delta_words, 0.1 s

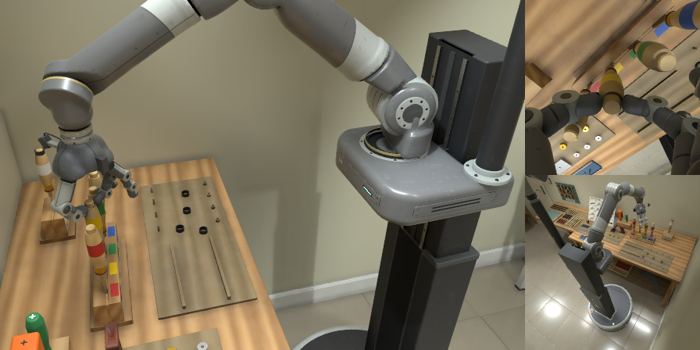R -355 622 844, -5 100 6, 49 -3 87, 20, tips 0 -23 158, 30 95 176, 0 20 160, -30 94 176. Base. Camera 1721, 1 54 84, 100 -1 0

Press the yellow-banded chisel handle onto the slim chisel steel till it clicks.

R down 5 close 15t500523485i500500500m500465474r500500500 B500500500
